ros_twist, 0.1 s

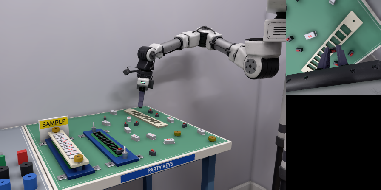R 722 109 880, 12 6 -99, 35 -94 -2, 19. Base. Camera 239 1177 1186, 39 -89 -22, -92 -40 -1

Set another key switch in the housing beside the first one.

twist: {linear: {x: -0.056, y: 0.234, z: 0.004}, angular: {x: 0.00, y: 0.01, z: -0.57}}
gripper: {position: 0.012}
cmd_vel: {linear: {x: 0.000, y: 0.000}, angular: {z: 0.00}}
